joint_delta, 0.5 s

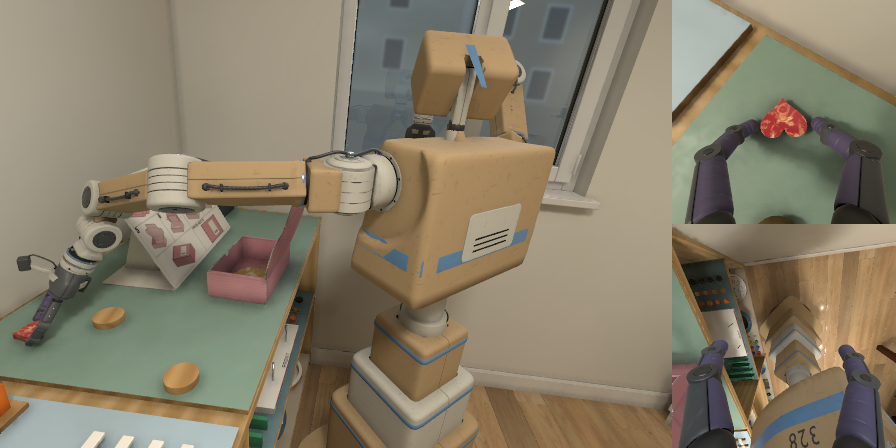R joints 151 29 -111 118 -72 51 -42, 292 -205 298, -3 3 -100, -76 -65 0, 126, tips 0 -75 146, 0 74 147. L joints 92 68 -121 50 -55 -14 -108, 345 797 28, 5 57 -82, 100 -8 0, 62, tips 0 40 146, 0 -38 146. Torso joints 483. Base. Camera -445 662 530, 74 -57 -37, -58 -81 8

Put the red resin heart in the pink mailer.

R500500500500500500500500i500500501 L500500500500500500500474t500492500i500511499 B500500500
